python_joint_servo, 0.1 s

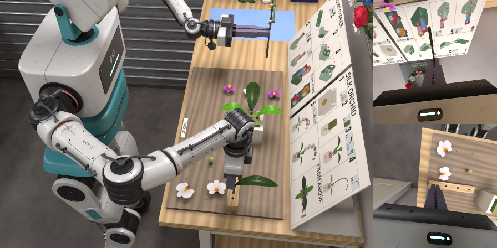R joints 100 39 -102 86 100 -88 45, 510 -223 116, -5 0 -100, -2 100 0, 3. L joints 88 79 -117 123 -37 -53 121, 580 351 215, 100 1 0, -1 100 -1, 4. Torso joints 380. Base. Camera 549 -896 1149, -15 64 -75, 99 16 -6
right.servo_j([1.749, 0.684, -1.775, 1.499, 1.751, -1.530, 0.777])
right.gripper.move(0.003)
left.servo_j([1.528, 1.374, -2.039, 2.155, -0.641, -0.924, 2.108])
left.gripper.move(0.004)
torso.move(0.380)
base.move(0.000, 0.000, 0.000)

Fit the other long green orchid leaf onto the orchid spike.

right.servo_j([1.749, 0.647, -1.767, 1.480, 1.758, -1.533, 0.839])
right.gripper.move(0.000)
left.servo_j([1.528, 1.374, -2.039, 2.153, -0.643, -0.922, 2.111])
left.gripper.move(0.000)
